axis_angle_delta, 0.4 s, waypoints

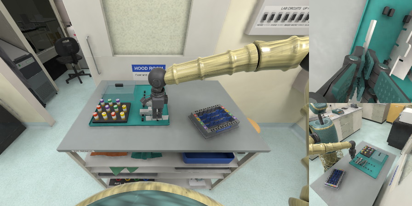R 570 84 72, 0 1 -100, 97 25 0, 2. Head 11 42. Camera 133 17 554, 73 14 -66, 19 -98 0

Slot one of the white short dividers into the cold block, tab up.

position: 3.4 -12.4 4.0; rotation: 0.00 0.01 -1.00 24.2; gripper: 0.0
head: 0.1 0.0
